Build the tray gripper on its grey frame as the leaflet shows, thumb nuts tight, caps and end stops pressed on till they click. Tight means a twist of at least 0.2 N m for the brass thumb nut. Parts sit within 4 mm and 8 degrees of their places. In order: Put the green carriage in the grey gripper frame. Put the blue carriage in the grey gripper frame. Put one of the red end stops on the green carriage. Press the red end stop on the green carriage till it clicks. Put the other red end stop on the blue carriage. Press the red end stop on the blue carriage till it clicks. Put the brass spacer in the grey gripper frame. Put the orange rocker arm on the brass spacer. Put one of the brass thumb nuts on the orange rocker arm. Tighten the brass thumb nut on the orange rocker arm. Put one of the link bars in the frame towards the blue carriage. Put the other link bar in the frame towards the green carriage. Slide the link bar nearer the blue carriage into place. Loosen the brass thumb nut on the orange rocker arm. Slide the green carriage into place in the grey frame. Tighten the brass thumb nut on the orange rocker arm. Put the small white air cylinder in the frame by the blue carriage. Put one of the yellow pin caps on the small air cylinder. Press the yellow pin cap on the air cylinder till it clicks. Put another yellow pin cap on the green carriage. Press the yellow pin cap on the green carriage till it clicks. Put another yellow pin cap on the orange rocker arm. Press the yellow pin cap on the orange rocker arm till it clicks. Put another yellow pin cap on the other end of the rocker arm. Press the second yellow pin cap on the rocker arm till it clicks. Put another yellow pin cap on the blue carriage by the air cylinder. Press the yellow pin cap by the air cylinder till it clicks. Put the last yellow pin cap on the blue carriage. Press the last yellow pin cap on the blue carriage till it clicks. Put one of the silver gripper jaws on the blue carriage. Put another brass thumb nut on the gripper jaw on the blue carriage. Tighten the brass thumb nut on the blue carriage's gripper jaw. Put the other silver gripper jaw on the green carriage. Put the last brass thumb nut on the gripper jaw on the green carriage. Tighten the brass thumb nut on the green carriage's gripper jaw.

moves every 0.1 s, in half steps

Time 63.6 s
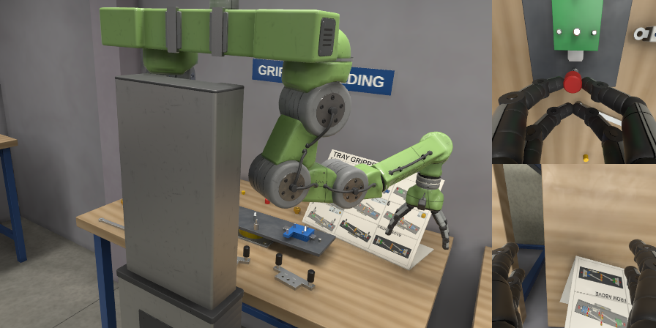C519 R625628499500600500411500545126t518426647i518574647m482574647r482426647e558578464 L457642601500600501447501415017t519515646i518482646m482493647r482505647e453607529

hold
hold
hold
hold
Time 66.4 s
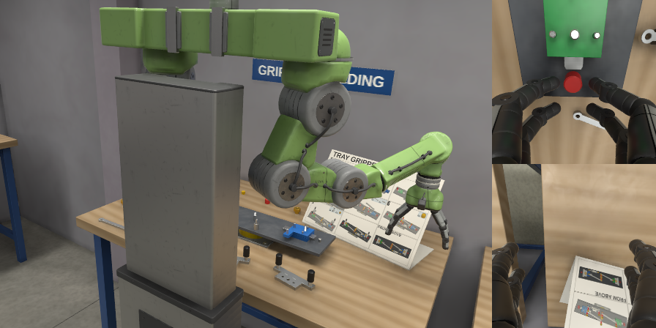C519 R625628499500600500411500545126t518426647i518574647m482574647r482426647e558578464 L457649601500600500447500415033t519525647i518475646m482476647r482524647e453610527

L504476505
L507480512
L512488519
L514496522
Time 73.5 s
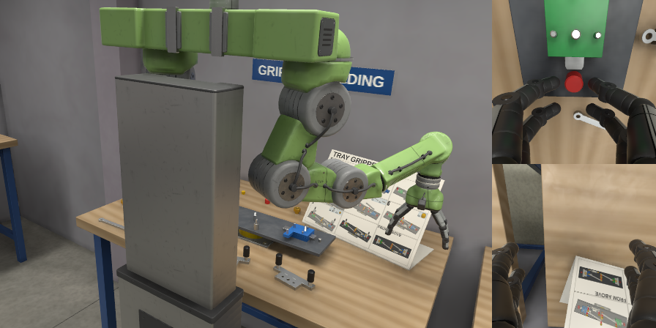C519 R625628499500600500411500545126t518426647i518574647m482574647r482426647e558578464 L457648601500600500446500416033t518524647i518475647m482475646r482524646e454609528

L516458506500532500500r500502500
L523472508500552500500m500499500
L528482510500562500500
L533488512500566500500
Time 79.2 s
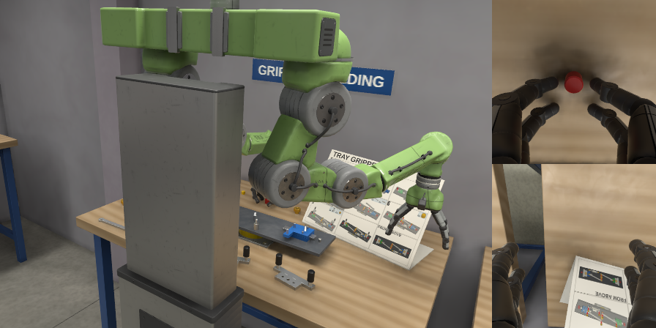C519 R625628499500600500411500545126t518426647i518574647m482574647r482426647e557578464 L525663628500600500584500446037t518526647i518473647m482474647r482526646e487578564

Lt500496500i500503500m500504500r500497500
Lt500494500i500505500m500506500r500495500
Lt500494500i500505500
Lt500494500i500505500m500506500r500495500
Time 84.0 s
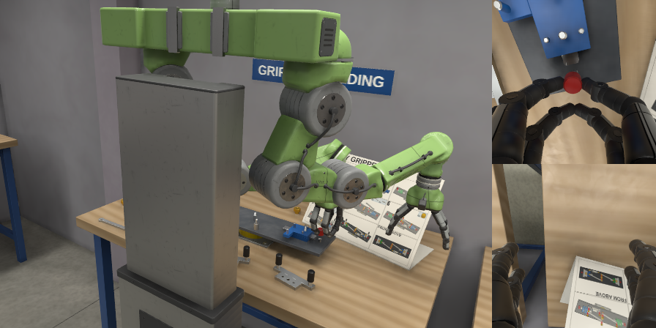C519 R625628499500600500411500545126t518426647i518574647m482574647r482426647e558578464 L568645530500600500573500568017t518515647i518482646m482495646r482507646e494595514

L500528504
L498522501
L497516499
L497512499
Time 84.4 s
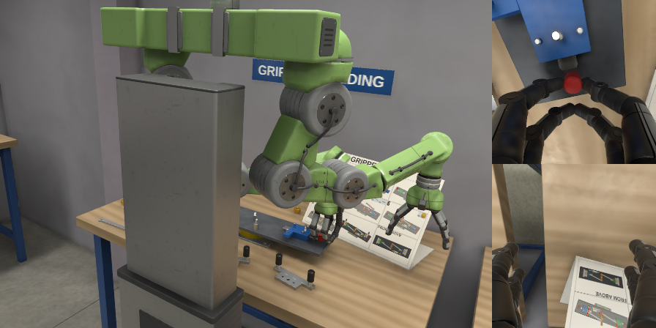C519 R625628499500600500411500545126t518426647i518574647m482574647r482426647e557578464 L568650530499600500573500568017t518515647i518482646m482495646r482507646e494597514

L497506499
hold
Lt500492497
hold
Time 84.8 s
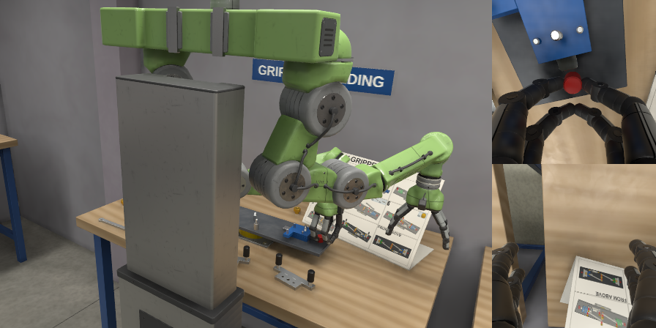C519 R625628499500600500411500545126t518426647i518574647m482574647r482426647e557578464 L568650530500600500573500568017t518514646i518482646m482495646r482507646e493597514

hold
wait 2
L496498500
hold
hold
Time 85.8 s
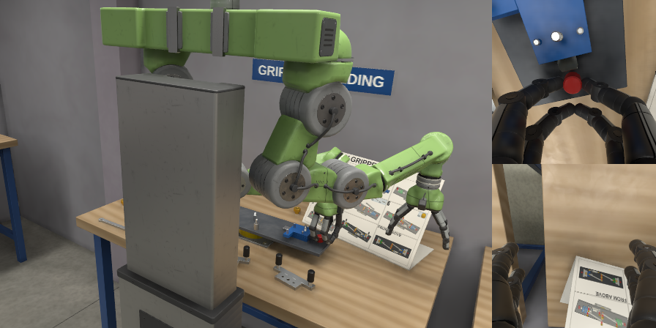C519 R625628499500600500411500545126t518426647i518574647m482574647r482426647e557578464 L568650530500600500573500568019t518515647i518481647m482495646r482508646e493598514

Lt500502500i500498500m500498500r500502500
Lt500502500i500498500m500498500r500502500
Lt500506500i500495500m500493500r500507500
Lt500509500i500491500m500483500r500514500
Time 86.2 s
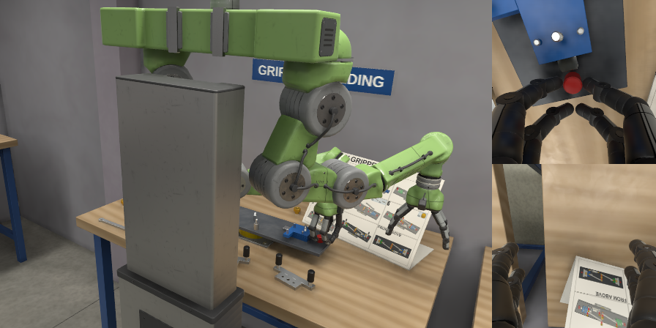C519 R625628499500600500411500545126t518426647i518574647m482574647r482426647e557578464 L568650530500600500573500568024t518518647i518478647m482492646r482511646e493598514

Lt500506500i500494500
Li500498500
Li500502500
Li500503500r500502501
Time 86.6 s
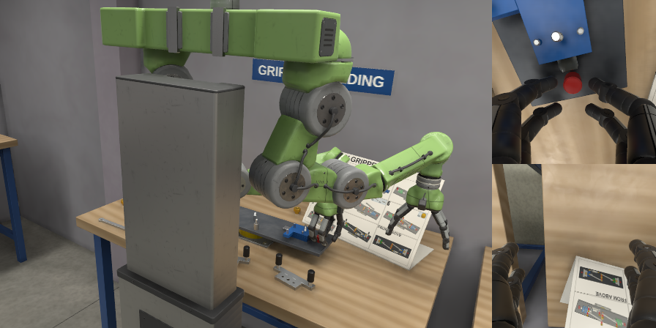C519 R625628499500600500411500545126t518426647i518574647m482574647r482426647e557578464 L568650530500600500573500568035t518524647i518473647m482477646r482523646e493598514

Li500503500
L497486499
L494476496
L489476489
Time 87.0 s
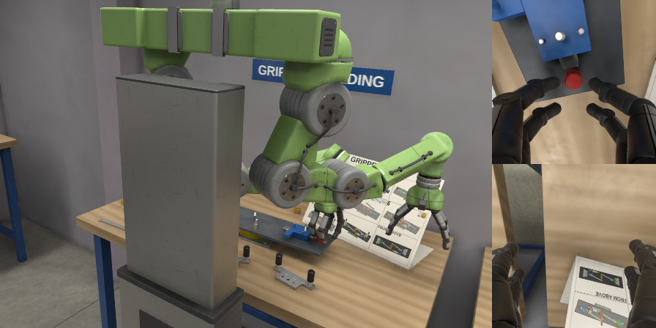C519 R625628499500600500411500545126t518426647i518574647m482574647r482426647e557578464 L568647530500600500573500568033t518524647i518476647m482476646r482524647e493597514

L481484486
L477490481
L476498480
L484508487
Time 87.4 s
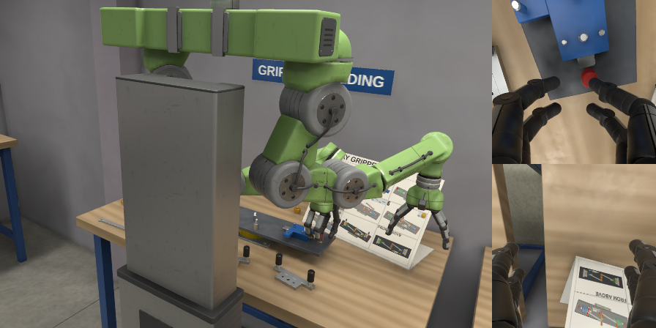C519 R625628499500600500411500545126t518426647i518574647m482574647r482426647e558578464 L564646526500600500573500568033t518524647i518476647m482476646r482524647e489598512

L492514497
L496516500
L497518499
L496516500
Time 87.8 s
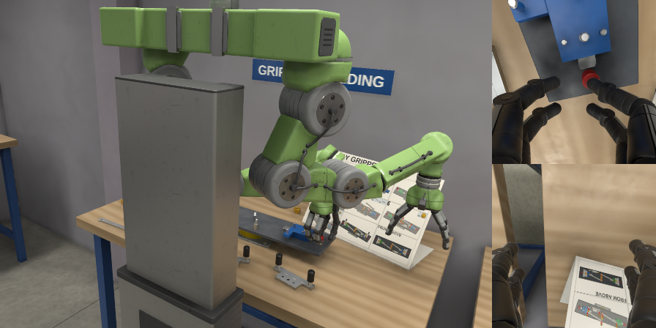C519 R625628499500600500411500545126t518426647i518574647m482574647r482426647e558578464 L564647526501600501573499568030t518522645i518476647m482476646r482524647e489599512

L496514500
L496514502t500503502
L499514503t500504502
hold
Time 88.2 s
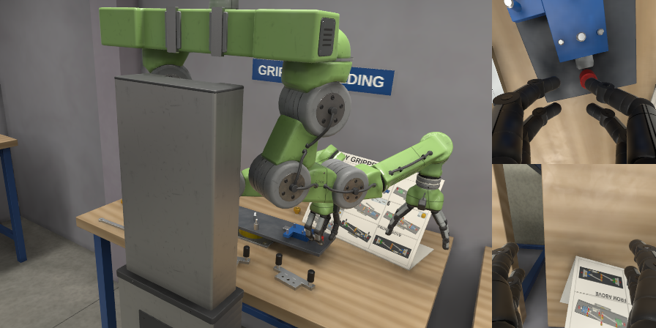C519 R625628499500600500411500545126t518426647i518574647m482574647r482426647e558578464 L564647527501600501573499568028t518519645i518476647m482476646r482524647e489599512

L496510502t500507503
L496500500t500509503
L496488500t500510504
L502488506
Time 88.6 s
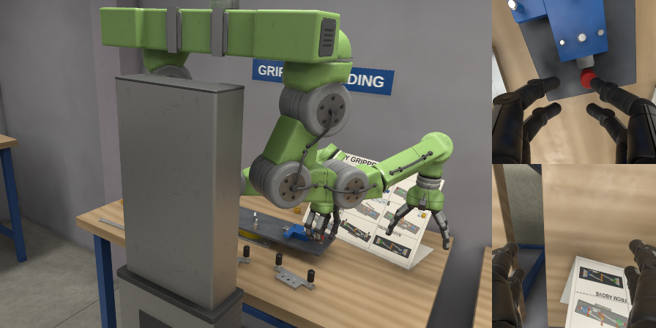C519 R625628499500600500411500545126t518426647i518574647m482574647r482426647e558578464 L564646527500600501573500568036t518528648i518476647m482476646r482524647e490598512

L512492512t500501500
L514502513t500497499
L512510512t500496498
L506520508
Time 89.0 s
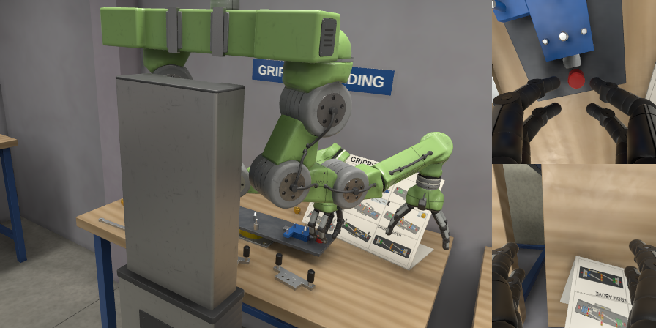C519 R625628499500600500411500545126t518426647i518574647m482574647r482426647e557578464 L568648530499600500573500568034t518525647i518476647m482476646r482524647e493597514

L502524504
L497518499
hold
hold
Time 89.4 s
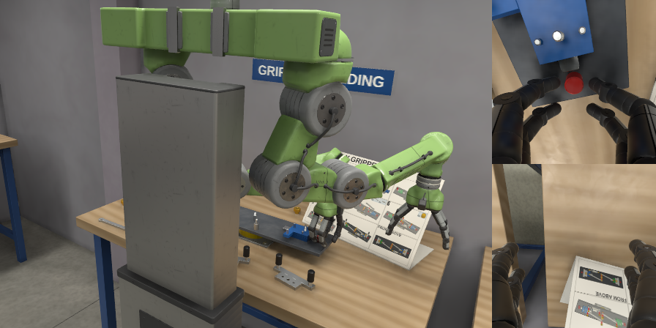C519 R625628499500600500411500545126t518426647i518574647m482574647r482426647e557578464 L568651530500600500573500568033t518525647i518476647m482476646r482524647e493598514

hold
Lt500495500i500505500m500504500r500494500
hold
Lt500495500i500505500m500504500r500494500
Lt500495500i500505500m500504500r500494499
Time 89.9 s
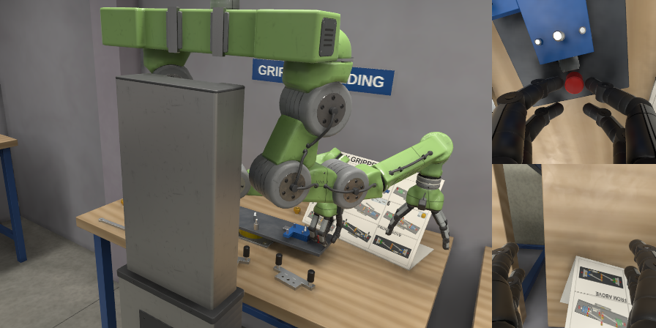C519 R625628499500600500411500545126t518426647i518574647m482574647r482426647e558578464 L568651530500600500573500568024t518520647i518480647m482480646r482519647e493598514

Lt500495500i500505500m500504500r500494500
Lt500495500i500505500m500504500r500494500
Lt500501500i500501500m500504500r500495500
Lm500504500r500494499
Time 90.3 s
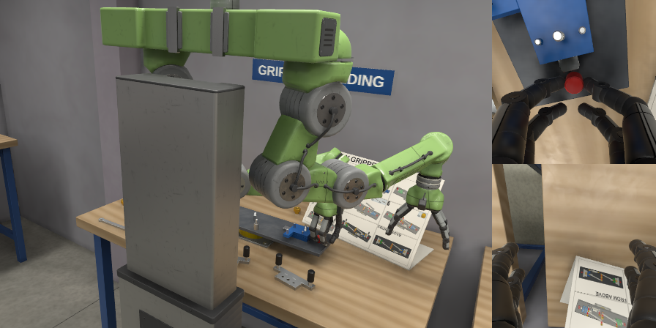C519 R625628499500600500411500545126t518426647i518574647m482574647r482426647e557578464 L568651530500600500573500568019t518517647i518482647m482484646r482513647e493598514

Lt500501499i500500499m500504500r500494499
Lm500504500r500495500
Lm500504500r500496500
Lm500504500r500496500
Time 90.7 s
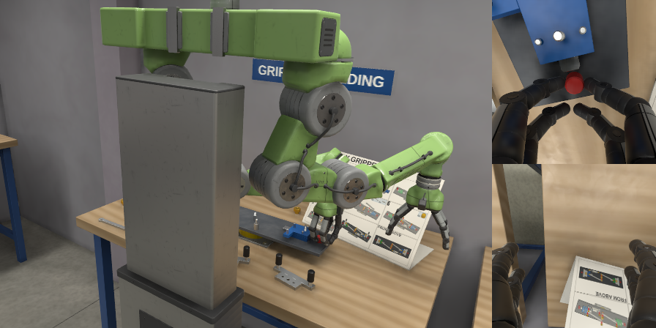C519 R625628499500600500411500545126t518426647i518574647m482574647r482426647e557578464 L568651530500600500573500568020t518518646i518482647m482489646r482507646e493598514

Lm500504500
Lm500505500
Lm500505500r500499500
Lt500499500i500503499m500503499r500497499
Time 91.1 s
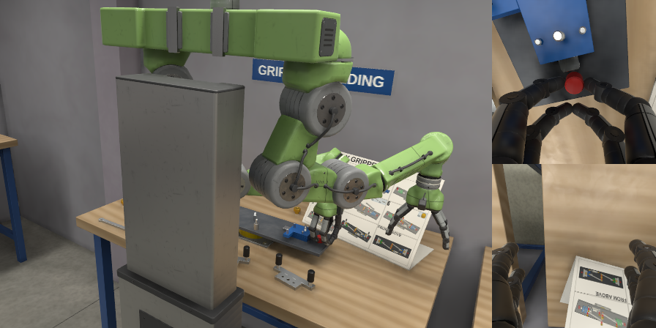C519 R625628499500600500411500545126t518426647i518574647m482574647r482426647e557578464 L568651530500600500573500568020t518518646i518482647m482492647r482506647e493598514

Lt500494498i500510496m500509495r500490495
Lt500489496i500517493m500515491r500483491
L497496499t500488495i500518493m500517491r500482490
L498492501r500482491
L498492501
hold
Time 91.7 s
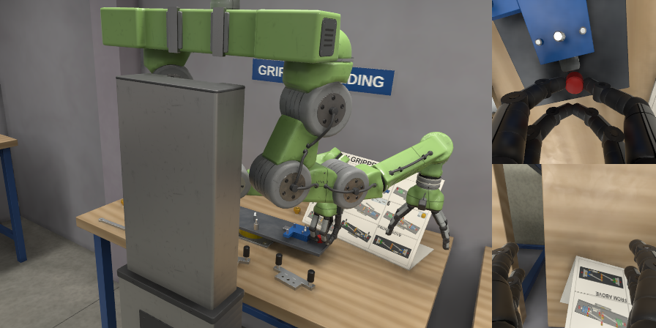C519 R625628499500600500411500545126t518426647i518574647m482574647r482426647e557578464 L568651530500600500573500568016t518516646i518484646m482493646r482504646e493598514

hold
Lt500494498i500509497m500509496r500491496
Lt500501500i500501500m500501500r500499500
Li500499500m500499500r500501500
Lt500502500i500499500m500499500r500502500
Lt500502500i500499499m500498499r500502499
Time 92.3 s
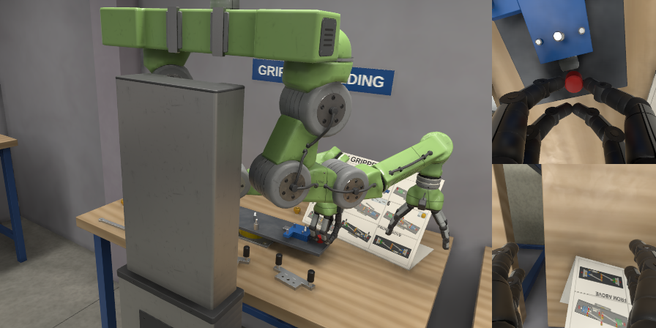C519 R625628499500600500411500545126t518426647i518574647m482574647r482426647e557578464 L568650530500600500573500568021t518518646i518481647m482491646r482506647e493598514

Lt500503500i500498499m500498499r500502499
Lt500508500i500491499m500487500r500512500
Li500492500m500486501r500517501
Lt500504501i500495501
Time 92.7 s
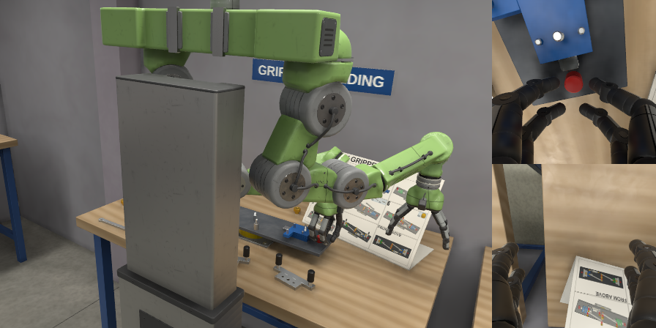C519 R625628499500600500411500545126t518426647i518574647m482574647r482426647e558578464 L568650530500600500573500568035t518526646i518474646m482480646r482518647e493598514

Lt500499500i500500501r500509500
Lt500498500i500502500m500497500r500504500
hold
L497498499
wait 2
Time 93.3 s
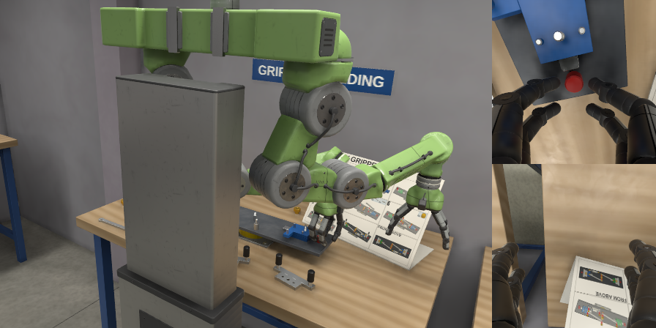C519 R625628499500600500411500545126t518426647i518574647m482574647r482426647e557578464 L568650530500600500573500568033t518524646i518476646m482476647r482524647e493598514

L497482499
L497462499
L497448499
L496446500
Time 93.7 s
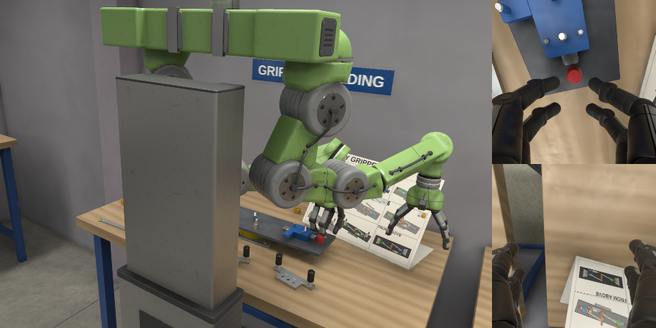C519 R625628499500600500411500545126t518426647i518574647m482574647r482426647e558578464 L568642530500600500573500568032t518524646i518476646m482476647r482524647e493596514

L497452499
L497466499
L497482499
hold
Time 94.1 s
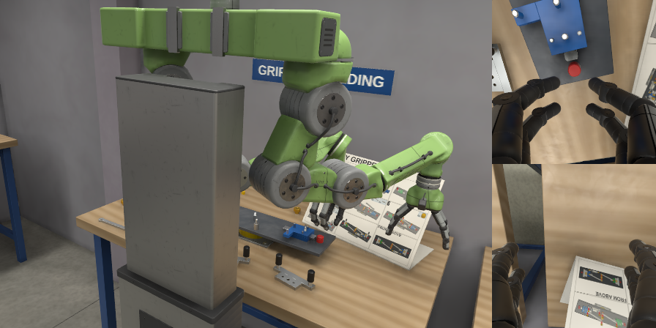C519 R625628499500600500411500545126t518426647i518574647m482574647r482426647e558578464 L568636530500600500573500568032t518524646i518476646m482476647r482524647e494592514

hold
hold
B502506500
B506517500
B510529500
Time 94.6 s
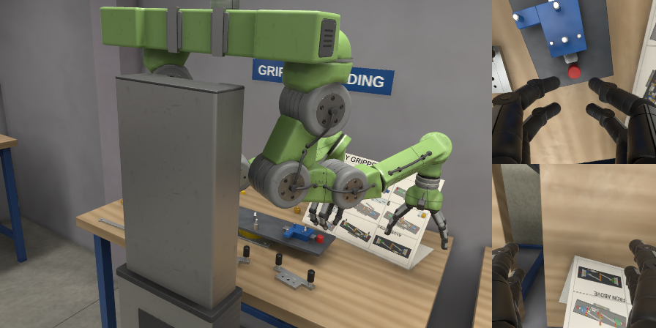C519 R624629501500600500411500545126t518426647i518574647m482574647r482426647e555578467 L567636531499600501573500568032t518524646i518476646m482476647r482524647e492592517

B514540500
B517549499
B520555499
B521559500
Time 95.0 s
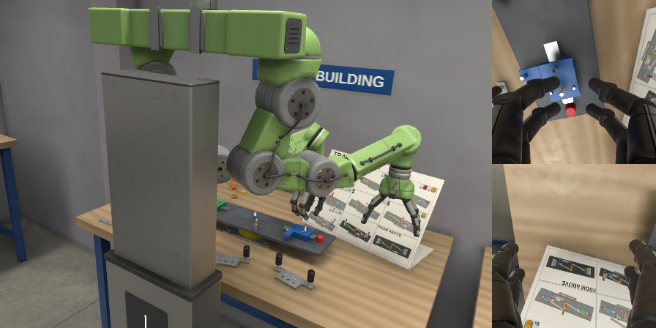C519 R610628518500600500411500545126t518426647i518574647m482574647r482426647e542578483 L552636549500600500573500568032t518524646i518476646m482476647r482524647e479592533

B522561500
B521560499
B520556499
B518550500
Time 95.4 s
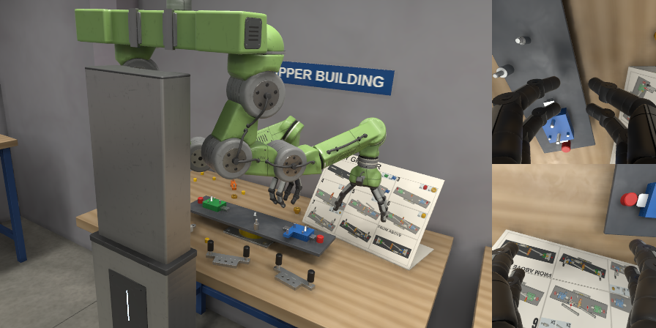C519 R593628539500600500411500545126t518426647i518574647m482574647r482426647e525578504 L536636570500600500573500568032t518524646i518476646m482476647r482524647e463592555

B515542500
B511533500
B508522500
hold
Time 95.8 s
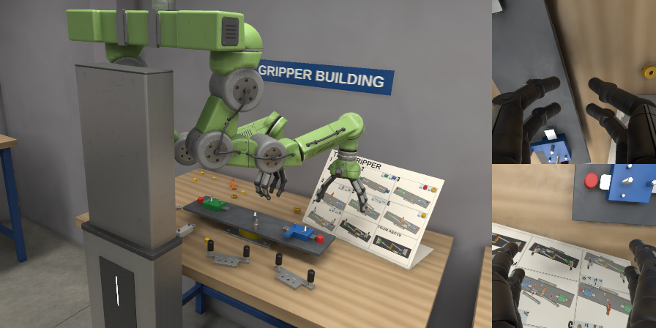C519 R582628552501600499411501545126t518426647i518574647m482574647r482426647e516578516 L525636583500600500573500568032t518524646i518476646m482476647r482524647e453592567

hold
hold
hold
hold
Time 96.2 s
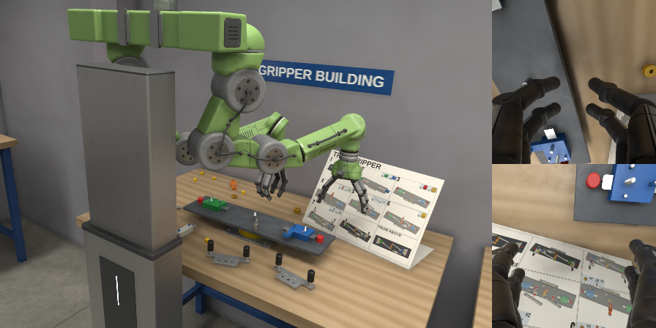C519 R584628551500600500411500545126t518426647i518574647m482574647r482426647e516578517 L527636582500600500574500568032t518524646i518476646m482476647r482524647e453592567

hold
L479498528499490498500t500499500i500502500m500502500r500498500
L468498548500478500500i500503499m500503499r500497499
L457498568500468500500t500494499i500509498m500509498r500491498
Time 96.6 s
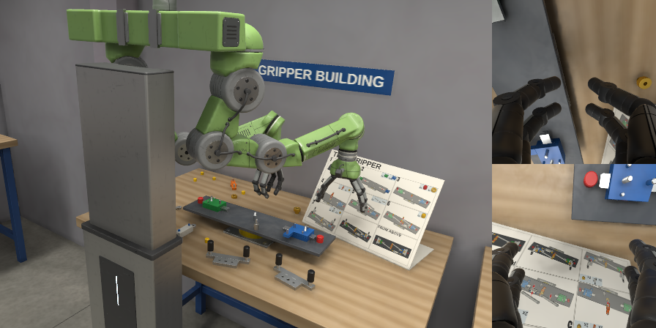C519 R583628552500600500411500545126t518426647i518574647m482574647r482426647e516578517 L523636588500600500568500573030t518523646i518477646m482477646r482523647e451593569

L449498585500462500500t500500501i500501500m500501500r500499500
L442500594500460500500t500496499i500506499m500507499r500493499
R497498499 L441500597501458502500t500501500i500498501m500498501r500503501
L441498597501458502500i500498501
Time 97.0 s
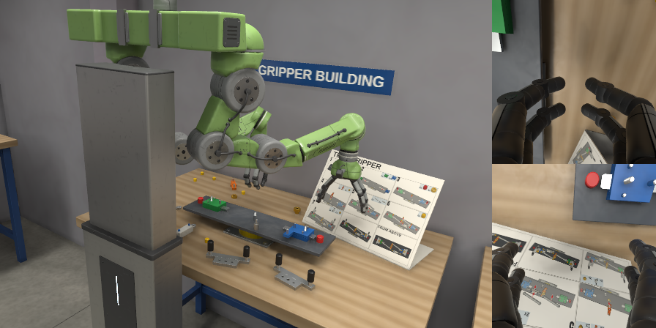C519 R584628552500600500411500545126t518426647i518574647m482574647r482426647e516578517 L512636607500600499544501590022t518520646i518482645m482482646r482517646e445594575

L441500597503458501500t500501501
L442504594502458499500
L444512593500458500500
L445524591501458502500
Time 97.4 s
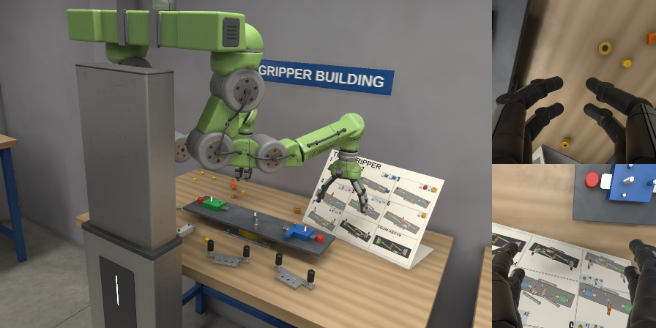C519 R583628552500600500411500545126t518426647i518574647m482574647r482426647e516578517 L500637628500600499513501599026t518521647i518479646m482479646r482521646e441595582

L447538585503458501500
L458560565503460501500
L472576542502464499500
L486568519502476499500
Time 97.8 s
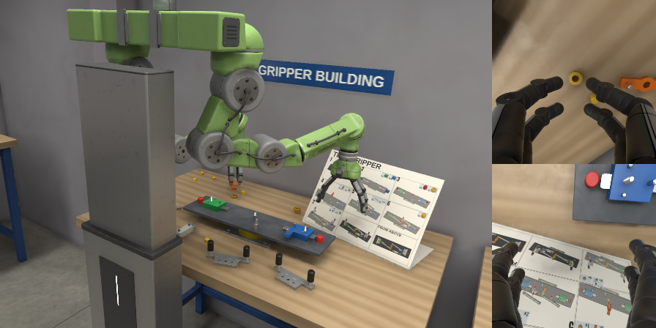C519 R583628552500600500411500545126t518426647i518574647m482574647r482426647e516578517 L491650643500600499484501599026t518521647i518479646m482479646r482521646e439600588

L494548502502488499500
L498524496
hold
L499500498502500499500
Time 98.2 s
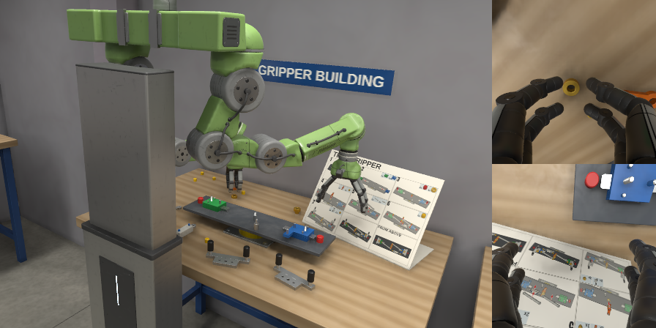C519 R583628552500600500411500545126t518426647i518574647m482574647r482426647e516578517 L491656643500600500478500598026t518521647i518479646m482479646r482521646e438602587

L499500498
hold
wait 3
L499498498
hold
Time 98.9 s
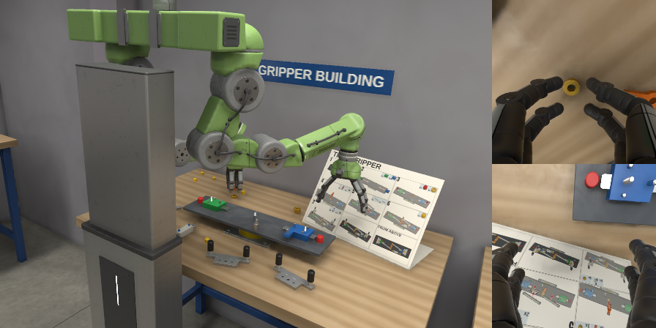C519 R583628552500600500411500545126t518426647i518574647m482574647r482426647e516578517 L491656643500600500478500598026t518521647i518479646m482479646r482521646e438602587

hold
L497500499
hold
L499510498
L500530496
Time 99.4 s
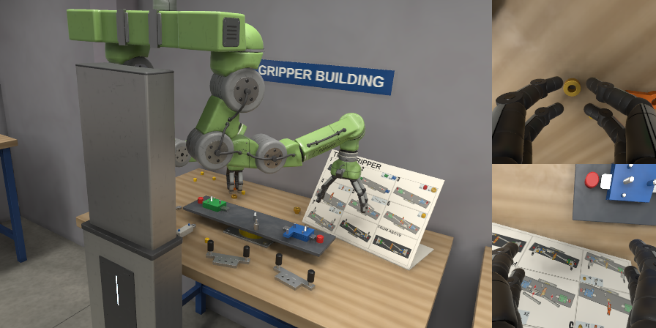C519 R583628552500600500411500545126t518426647i518574647m482574647r482426647e516578517 L491658643500600500478500598026t518521647i518479646m482479646r482521646e438602587

L500540496
L499534498
L497518499
L497506499
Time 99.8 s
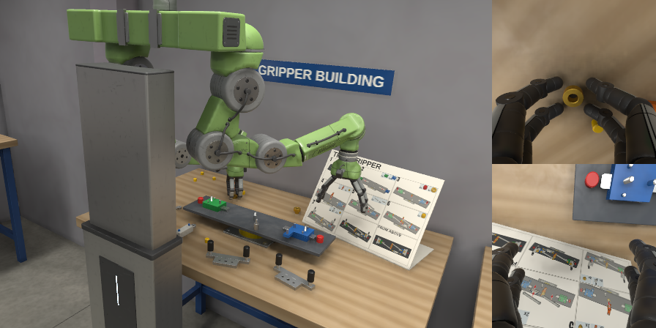C519 R583628552500600500411500545126t518426647i518574647m482574647r482426647e516578517 L491664643500600500478500598026t518521647i518479646m482479646r482521646e438603587

hold
hold
Lt500495500i500505500m500504500r500496500
hold
Lt500495500m500504500r500495500
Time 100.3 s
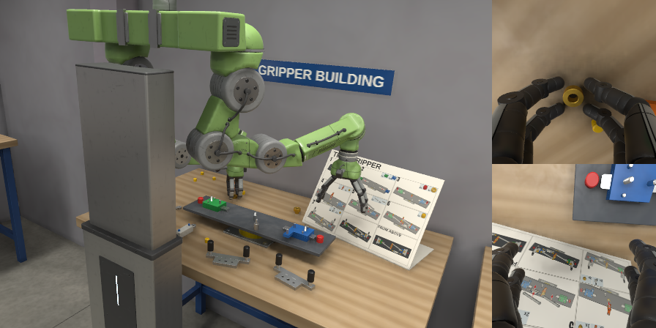C519 R583628552500600500411500545126t518426647i518574647m482574647r482426647e516578517 L491664643500600500478500598020t518518647i518482646m482482646r482519646e438603587

Lt500495500i500505500m500504500r500495500
Lt500495500i500505500m500504500r500495500
Lt500495500i500505500m500504500r500495500
Lt500495500i500505500m500504500r500495500
